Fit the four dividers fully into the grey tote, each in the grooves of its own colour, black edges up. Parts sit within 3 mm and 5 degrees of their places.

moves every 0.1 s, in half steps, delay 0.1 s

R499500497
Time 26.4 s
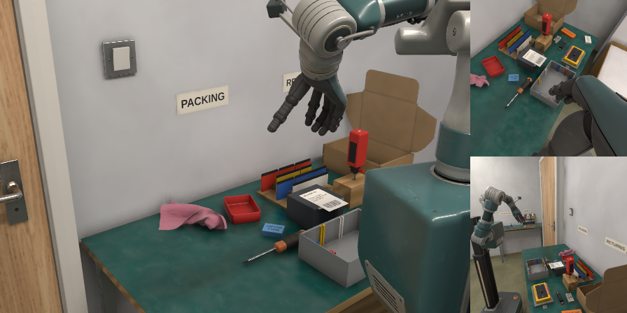C522 R527571464457589515566519573096t515488623i521606624m504606625r487607622l472604602e605516468

R499496497
R499486497e500486500
R501470498e500470500
R501456496e500458500
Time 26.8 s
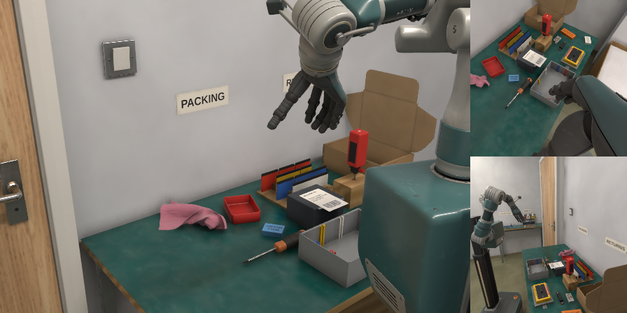C522 R527568464457589515566519573096t515488623i521606624m504606625r487607622l472604602e605515467

R499448496e500456500
R499448497e501456498
R499454497e500458500
R499458497e500458500
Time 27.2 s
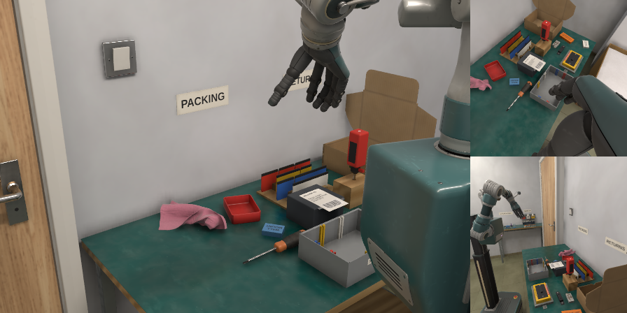C522 R527559464457589515566519573096t515488623i521606624m504606625r487607622l472604602e605506467

R499460497e500458500
R499460497e500458500
R501458498e500458500
R501456498e499458502
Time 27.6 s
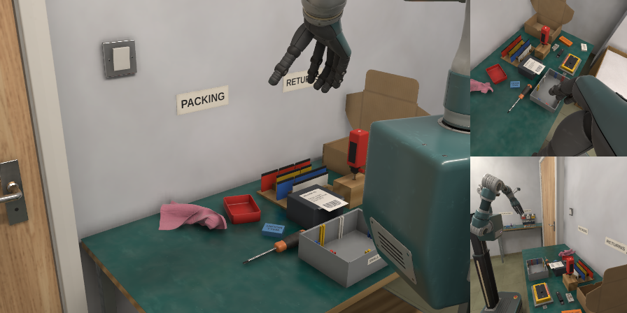C522 R527550464457589515566519573096t515488623i521606624m504606625r487607622l472604602e605498467

R499456496e499458502
R499460496e498458499
R499466497e497458501
R499474497e497462503
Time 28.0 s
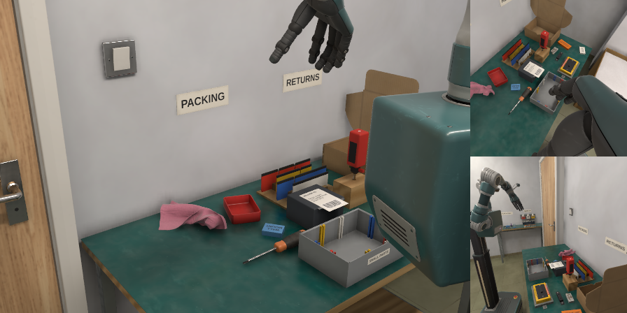C522 R527540464457589515566519573096t515488623i521606624m504606625r487607622l472604602e605489467

hold
hold
hold
hold
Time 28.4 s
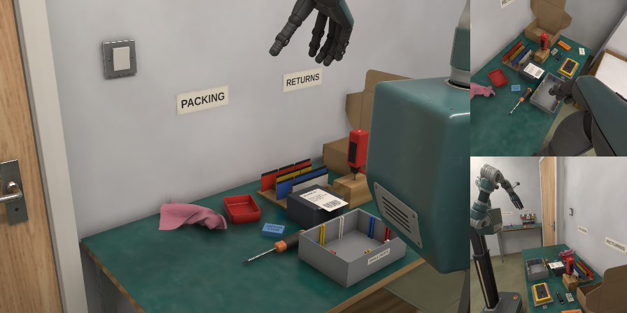C522 R527538464457589515566519573096t515488623i521606624m504606625r487607622l472604602e605484468

hold
B500499501
B503494506
B509483516
B515470527
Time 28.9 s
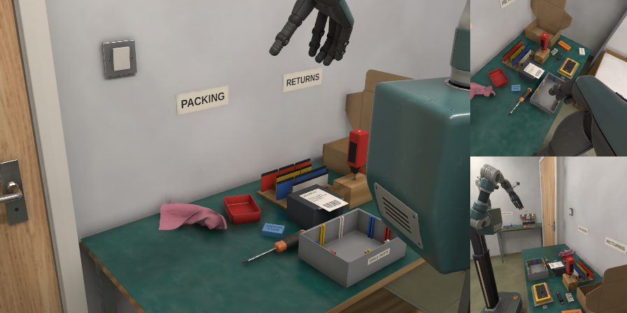C522 R527538464457589515566519573096t515488623i521606624m504606625r487607622l472604602e605484468

B521459537
B525453544
B527450547
B527450547
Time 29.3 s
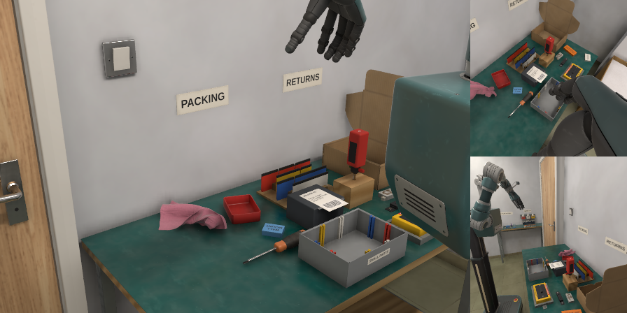C522 R532538469456589512559519578096t515488623i521606624m504606625r487607622l472604602e611484482

B525454544
B521461538
B515471528
B509482517
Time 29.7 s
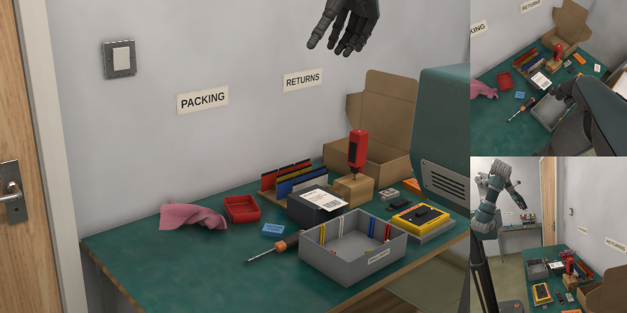C522 R541538480455589505547520586096t515488623i521606624m504606625r487607622l472604602e616484501

hold
hold
hold
hold
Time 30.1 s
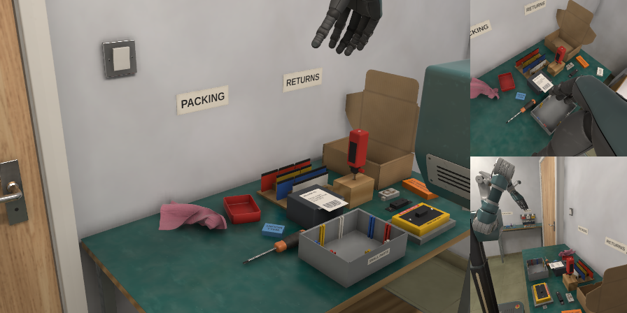C522 R542538481455589503545519587096t515488623i521606624m504606625r487607622l472604602e616484505

hold
hold
hold
hold
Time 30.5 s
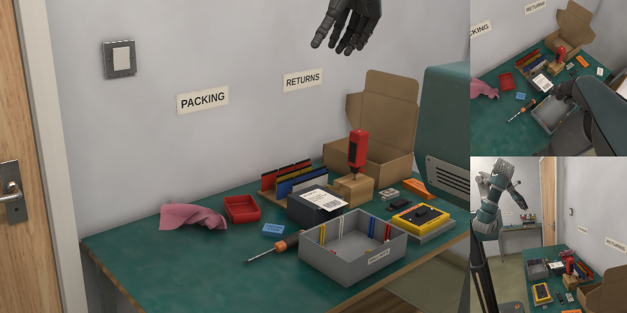C522 R542538482455589503545519587096t515488623i521606624m504606625r487607622l472604602e616484505

hold
hold
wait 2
Ri501500500r500487501l500497502
Ri502500500m501500500r500460494l502476507
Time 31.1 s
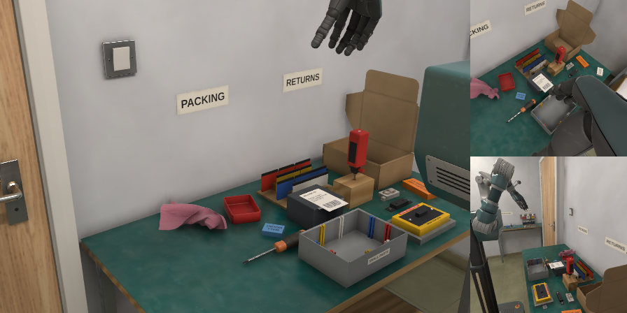C522 R542538481455589503545519587096t515488623i521606624m504606625r487607622l472604602e616484505

Rm502500500r502439468l506444494
Ri502500500m502500500r503448451l507439465
Rr502474452l504461454
Rr501495473l502489464
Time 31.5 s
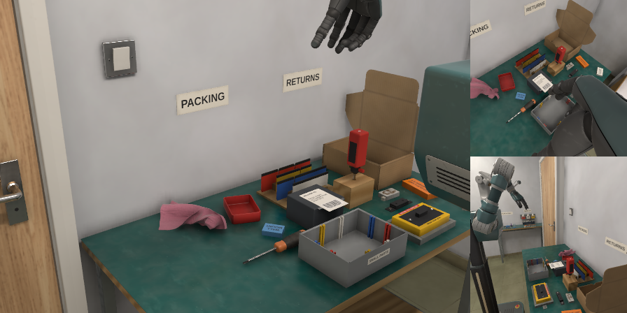C522 R542538482455589503545519587096t515488623i523605624m506606625r489545594l477549597e616484505

Rl500500488
Rt500501500i500497501m500499500l501501494
R500506506501498498500t500506501i500490501m500493500r500500499
R500516519501494496500t500511501i500486501m500488500
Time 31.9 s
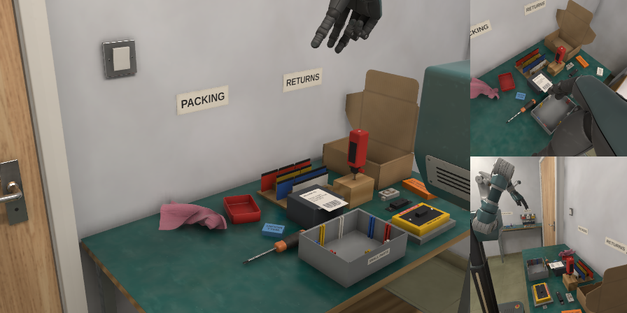C522 R542538482455589503545519587096t515488623i524605625m506606625r490540567l478538562e616484505

R499532542504490493500t500515501i500488500m500488500
R497548565506486489500t500513501i500490500m500488500
R499560580507482485500t500512500i500489500m500488500
R499564586508480484500t500513500i500489500m500488500
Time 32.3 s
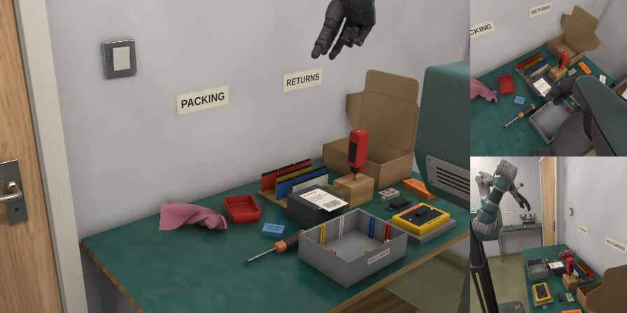C522 R542544490459591503540515591073t515503625i524589626m506593625r490540566l479539560e616487512

R499564586510480484500t500511500i500489500m500488500e507532553
R499564584509480486500t500511500i500488500m500488500e509532549
R497566583509480486500t500509500i500488500m500488500e509536549
R497566585510480484500t500509500i500487500m500488500e507540549
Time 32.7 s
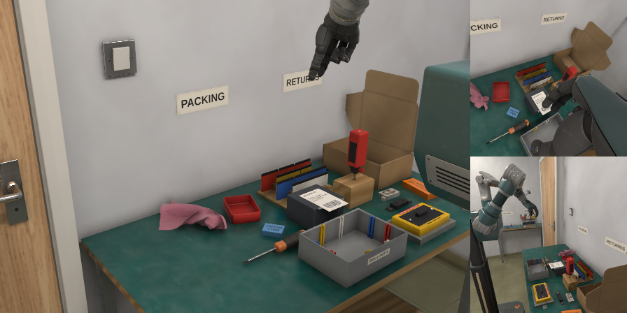C522 R541558509469595503527506596045t515516625i524575626m506577625r490540566l479539560e618494524

R496566587510480484500t500510500i500494500m500488500e506540544
R497564585509480486500t500511500i500494500m500495500e507540542
R497564585509480486500t500505500i500496500m500494500e506540540
R497566585509480486500t500505500e505540535
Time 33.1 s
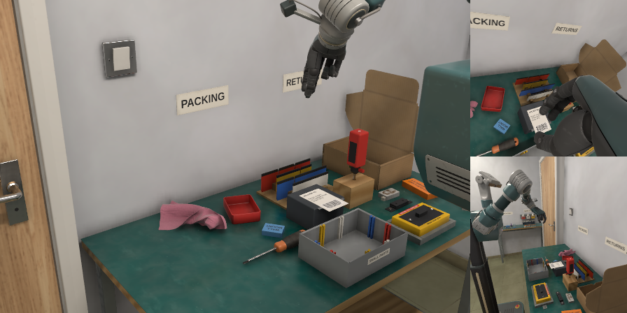C522 R541572528480598505513498599021t515528625i524564626m506564626r490540566l479539560e619503534

R497566585510480484500t500504499i499496499m500496499
R497564585510480484500t500501500i500499500m500499500
R495564585509480486500t500501500
R497564585509480486500
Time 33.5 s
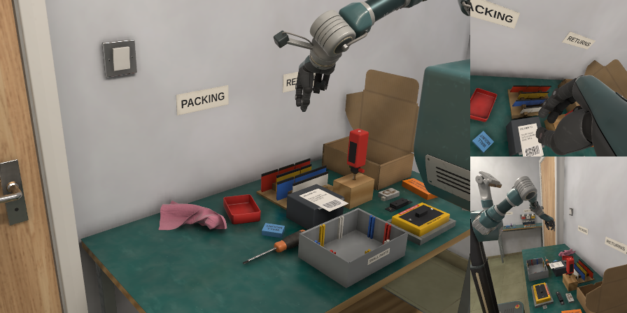C522 R541587547490599508497491600012t515533624i523559625m506560625r490540566l479539560e620511541

R497564585509480486500
R494564587509480486500
R494566587509480486500
R495564585509480486500e496558526
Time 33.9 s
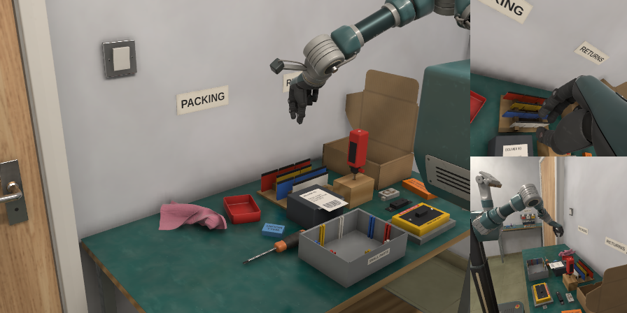C522 R540601566500599513481487597012t515533625i524560626m506561626r490540566l479539560e620520546

R495564585509480486500e499566527
R496564587509480486500e501580530
R496564587509480486500e498578525
R494564587511480487500e494572517
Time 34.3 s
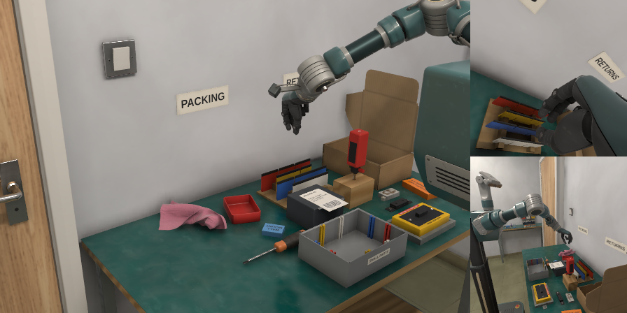C522 R540615585509598519465485593012t515533625i524560626m506561626r490540566l479539560e619534552

R495564585511480487500e489576513
R495564585509480486500e487574508
R495564585508480488500
R493564582510480489500e475574498
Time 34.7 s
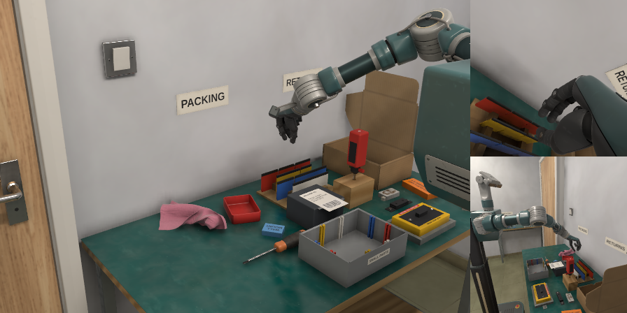C522 R540629604516595527451484585012t515533625i524560626m506561626r490540566l479539560e618549555

R494562568508484490500
R495560551506488494500
R497546528505494497500
R497532509503498499500
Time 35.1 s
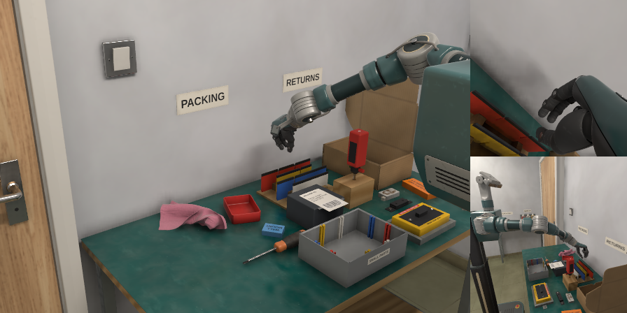C522 R539643619520592534439485578012t515533625i524560626m506561626r490540566l479539560e612562554

R498514499
hold
hold
R499498497
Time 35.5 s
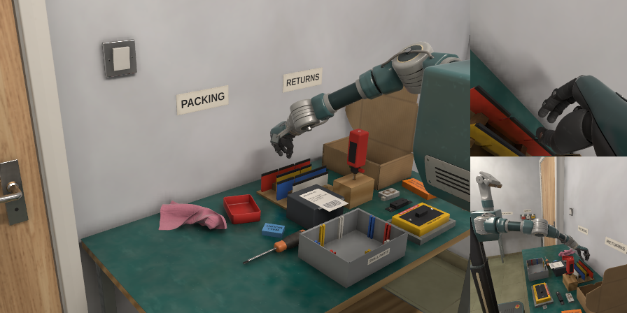C522 R539648621521591535439485577012t515533625i524560626m506561626r490540566l479539560e610566553

hold
R499502497
R503510499
R506522502501502503500
R507534504
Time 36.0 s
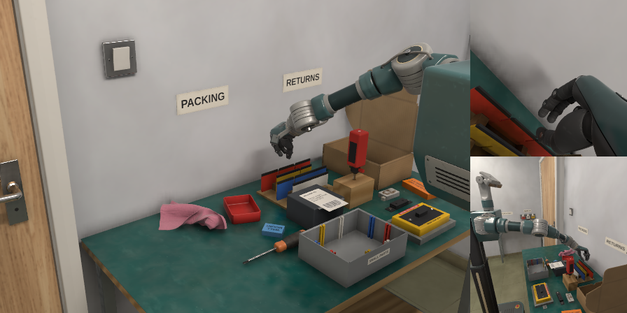C522 R539649621521592535439485577012t515533625i524560626m506561626r490540566l479539560e610567553

R507542504499502502500
R506542502e497552489
R503538499e496552488
R503530497e494538487
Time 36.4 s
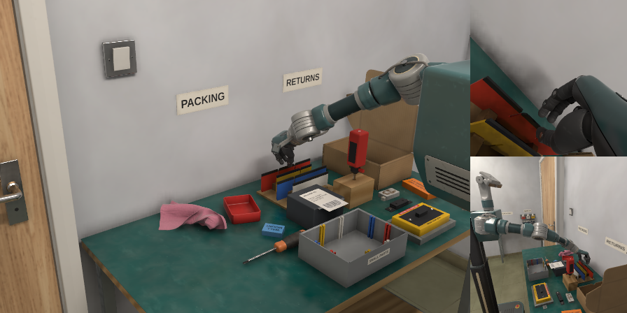C522 R540657622520592534440484578012t515533625i524560626m506561626r490540566l479539560e609574551

R499518496502500501500
R499508496
hold
hold
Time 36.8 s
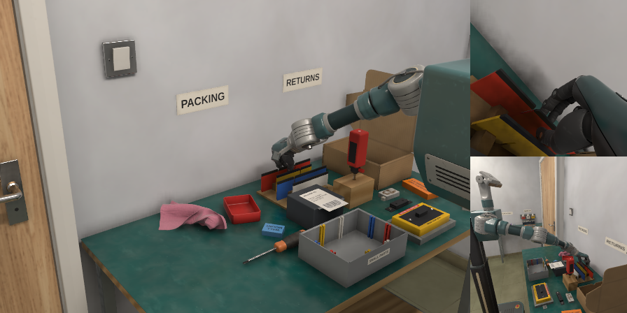C522 R541662622520592534440484578012t515533625i524560626m506561626r490540566l479539560e608579550

hold
hold
hold
R500496494
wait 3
Rt501508499i497493498m498492498
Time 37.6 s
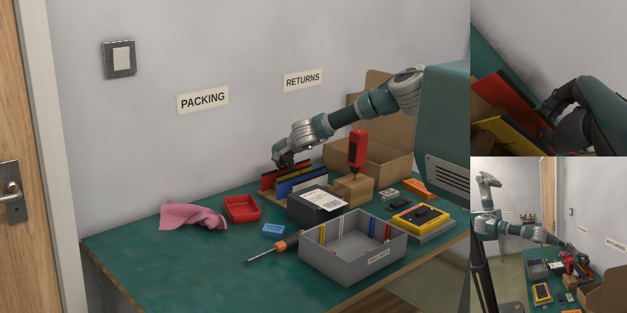C522 R541661622520592534440483578012t515533625i524560626m506561626r490540566l479539560e609579550

hold
Ri498493498
Rt500504500i499497500m500496499
Rt500507499i500497500m500495498
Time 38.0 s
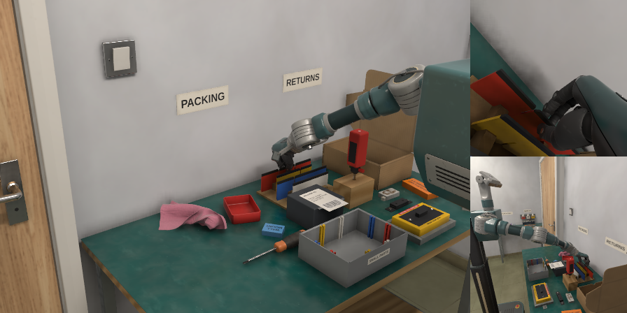C522 R541661622520592534440484578001t516538624i521554624m504554624r490540566l479539560e609579550

Rt500509498i499495499m501493497
Rt500512497i499494499m501492497
Rt500513495i499493498m501491496
Rt500515494i500493497m500491495
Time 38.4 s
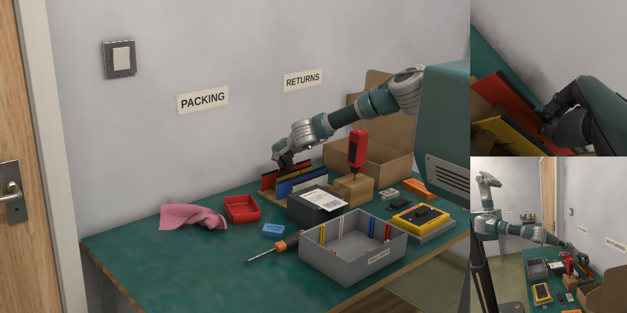C522 R541661622520592534440484578000t515539625i520553625m505553625r490540566l479539560e609579550

Rt500513494i501496498
hold
hold
R501482496
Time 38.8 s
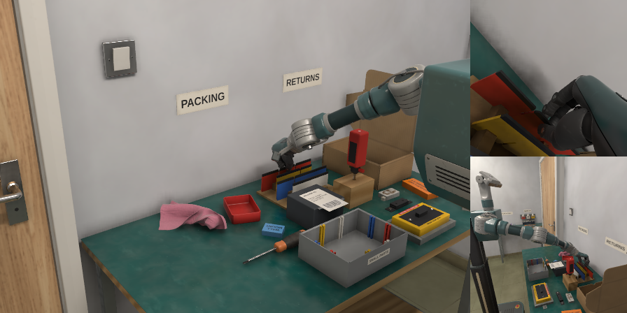C522 R541662622520592534440484578000t515538624i522552625m504552624r490540566l479539560e609579550

R501462496
R501430498
R499412496
R497408491500506500500
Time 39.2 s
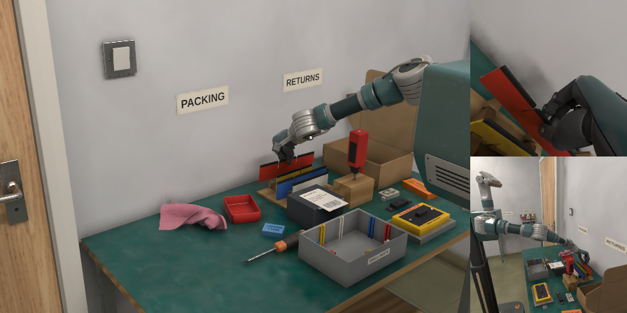C522 R541652622520592535440483578000t515539624i522553625m504551623r490540566l479539560e611574552

R494422481500512500500
R489448469500520500500
R486474459497530501500
R482492452497536501500
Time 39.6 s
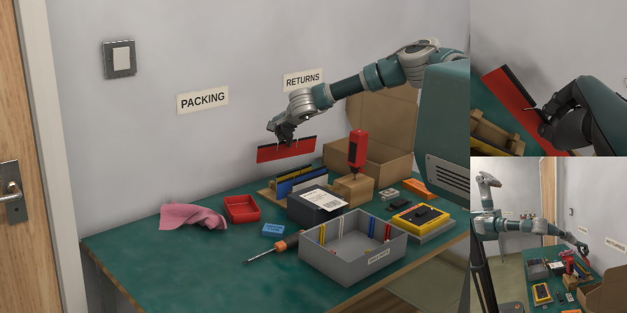C522 R540638618523592532449483584000t515539624i522553625m504551623r490540566l479539560e613563554

R481496449498538499500
R482500447500538500500
R482500447499538502500
R486498449499538502500
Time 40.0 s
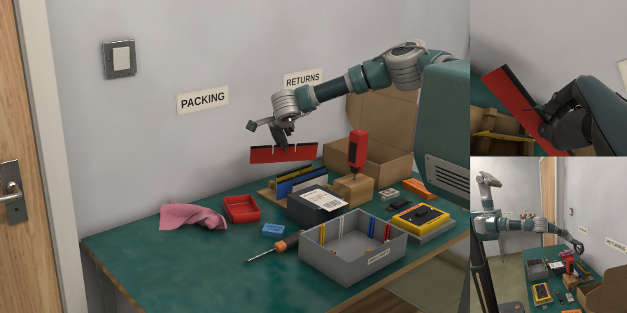C522 R536638607529593524474484595000t515539624i522553625m504551623r490540566l479539560e604564550

R487496449497538501500
R492498449498538499500
R494500447498538499500
R497500446499538502500
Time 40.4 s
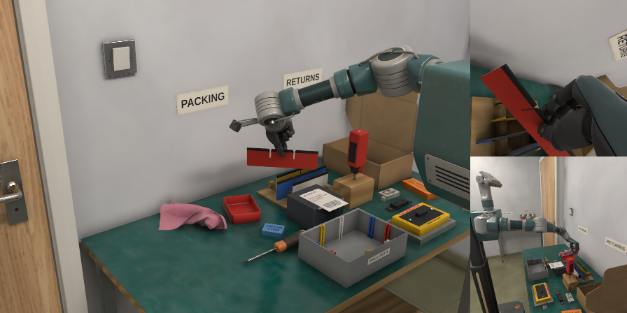C522 R534638597533593513501485599000t515539624i522553625m504551623r490540566l479539560e595566545

R497498446499540502500e466530470
R499498447498538499500e468538468
R503500446498538499500e468536470
R507498448499538502500e474526477
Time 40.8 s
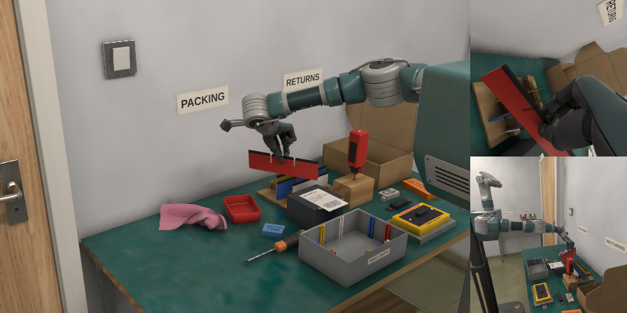C522 R534638586535594503529487595000t515539624i522553625m504551623r490540566l479539560e588571539

R511498449497538501500e480520478
R517498451497538501500
R517498451497538501500
R517500449497538501500
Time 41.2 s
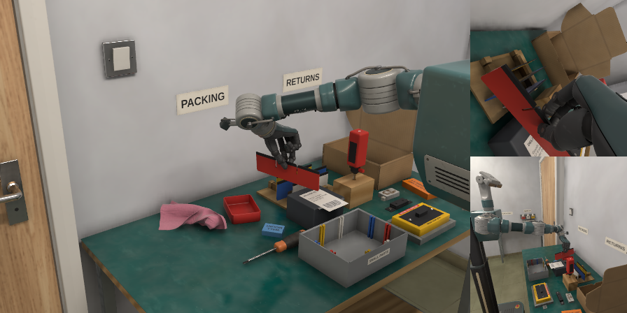C522 R536638575532594492554488583000t515539624i522553625m504551623r490540566l479539560e585575536

R515500448498538499500e489498488
R517500449500538500500e491478495
R517498451499538502500e494464500
R521498450497538501500e494466504
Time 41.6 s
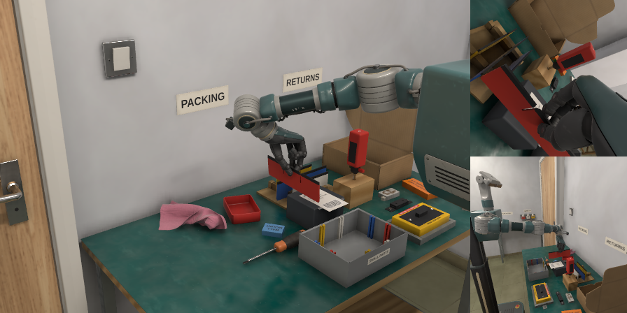C522 R539638565528594483575489565000t515539624i522553625m504551623r490540566l479539560e584574535

R523498451497540501500e500472506
R523498451497540501500e505480510
R522496453497540501500e515486513
R523498451497538501500e521494518
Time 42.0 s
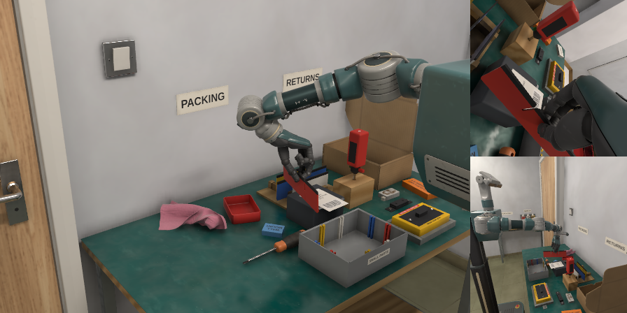C522 R543638554521594475590491542000t515539624i522553625m504551623r490540566l479539560e585568538

R523498451497538501500e527496520
R525500451497538501500e527496522
R527500452497538501500e532492523
R530500455497540501500e542492527
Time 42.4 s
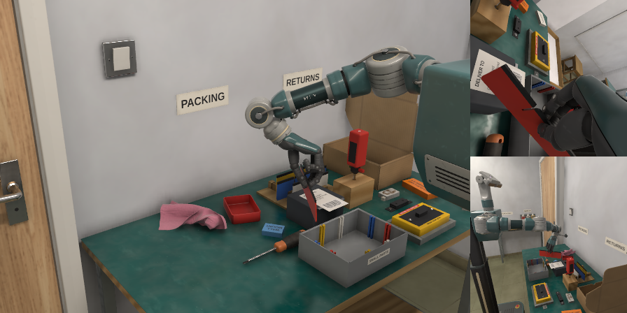C522 R548638544512594469598492516000t515539624i522553625m504551623r490540566l479539560e591566542

R534498456497540503500e549496531
R536498457497538503500e555498531
R536498457497538501500
R537500460497538501500
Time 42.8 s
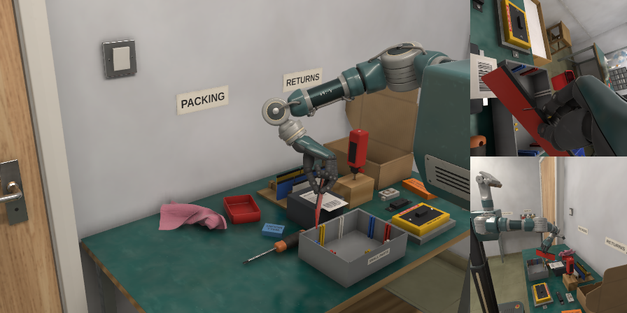C522 R554638535501594466599494488000t515539624i522553625m504551623r490540566l479539560e601564549

R537502460497538501500
R541500461497540501500
R542498463497540501500
R544498464497538501500
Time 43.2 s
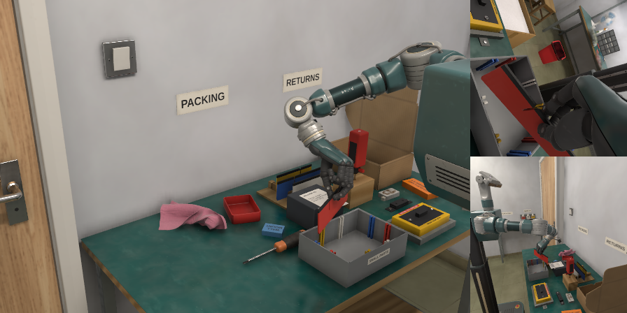C522 R562638528491594466592495460000t515539624i522553625m504551623r490540566l479539560e614565554

R545500467497538501500
R545500467497538501500e587514512
R543500466497538501500e586514508
R540504469497534501500e573508503
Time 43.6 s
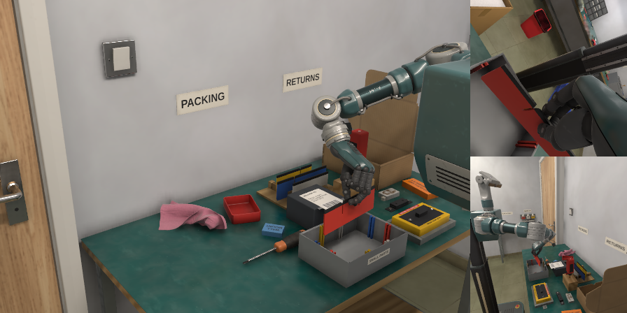C522 R571638521480593469577495437000t515539624i522553625m504551623r490540566l479539559e631566558

R532508475497528501500
R520514484499518502500
R510514491500508500500
R504508495
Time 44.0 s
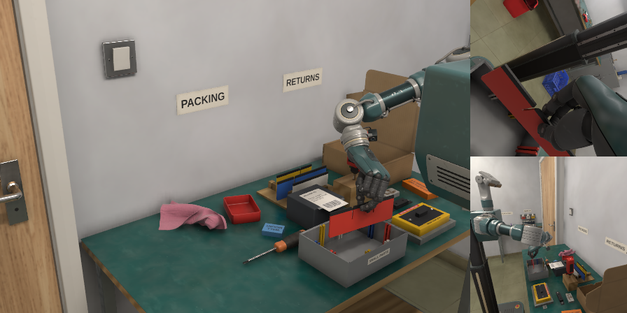C522 R576640517474592472565495425000t515539624i522553625m504551623r490540566l479539559e643567558

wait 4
R499500497
hold
R499502497
hold
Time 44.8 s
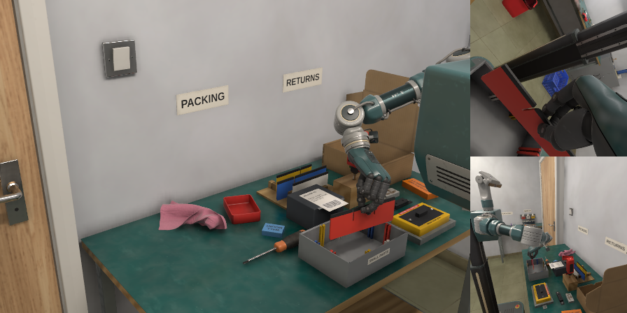C522 R577641517474592472565495424000t515539624i522553625m504551623r490540566l479539559e644568558

R499500497
hold
R499502497502498501500
R501510498505494504500
R503518499507492504500
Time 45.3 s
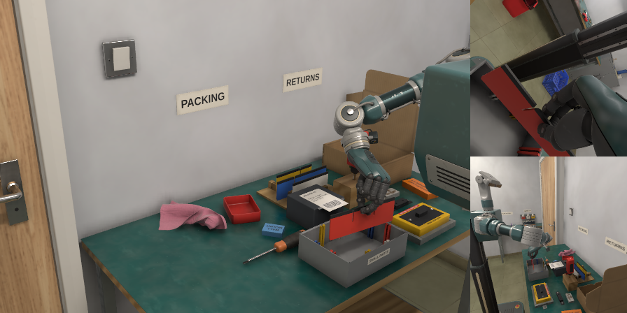C522 R577642517474592472565495424000t515539624i522553625m504551623r490540566l479539559e643568558

R503522499509490503500
R503520499509490503500
R501516498
R501512496502498501500
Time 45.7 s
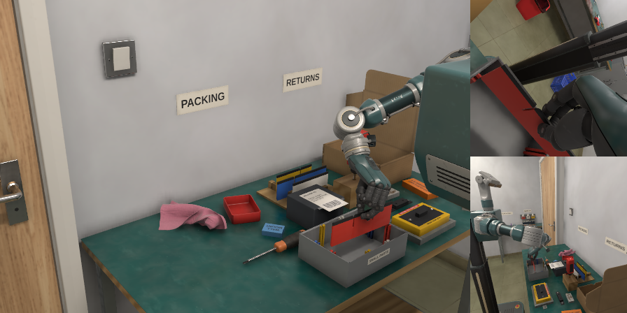C522 R577646518473593476570502429000t515539624i522553625m504551623r490540566l479539559e642569558

R501510498
R501508498
R503506499
R503506499
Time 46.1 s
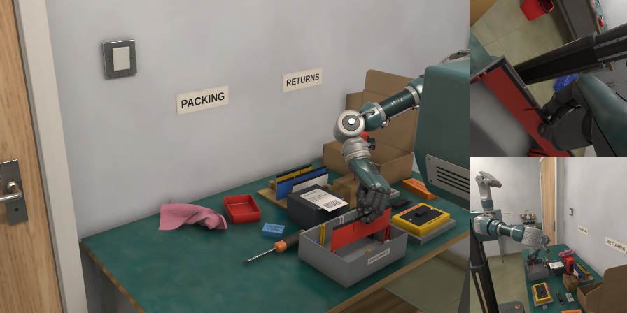C522 R578648518473593476571502429000t515539624i522553625m504551623r490540566l479539559e642570558

R503506499
R501508498
R499512497501500498500
R497514497503500497500
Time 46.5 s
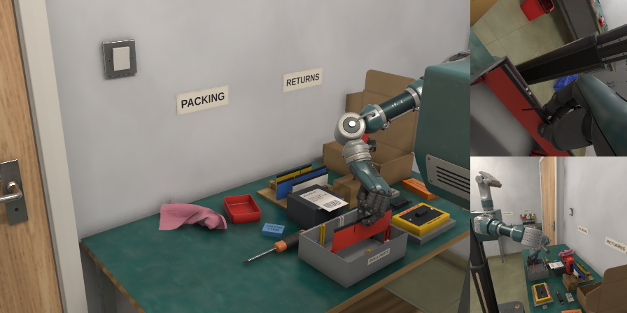C522 R578650518473593476571502429000t515539624i522553625m504551623r490540566l479539559e642571558

R495514496504500495500
R497510495
R499506496
hold
